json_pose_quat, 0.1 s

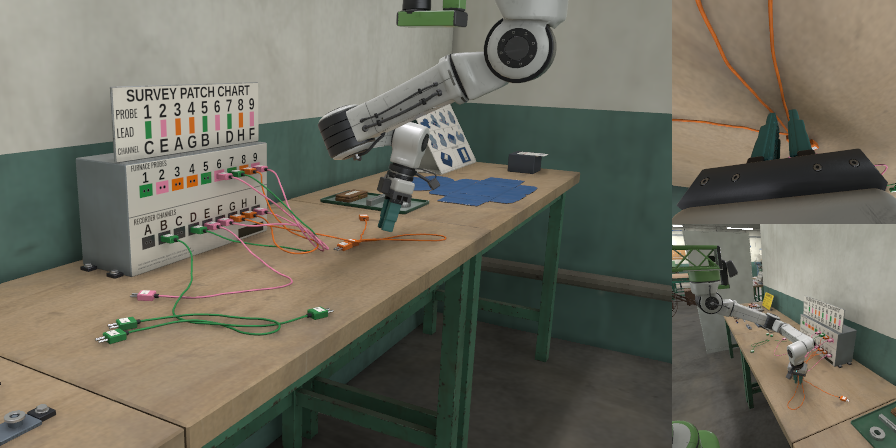R 708 -264 45, 18 19 -97, -73 69 0, 17. Base. Camera -16 1195 449, 50 -83 -24, -86 -52 2
{"arm": {"position": [0.708, -0.264, 0.045], "rotation": [0.121, -0.392, 0.911, 0.051], "gripper": 0.017}, "base": [0.000, 0.000, 0.000]}

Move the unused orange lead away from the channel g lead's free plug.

{"arm": {"position": [0.707, -0.263, 0.023], "rotation": [0.122, -0.397, 0.908, 0.051]}}
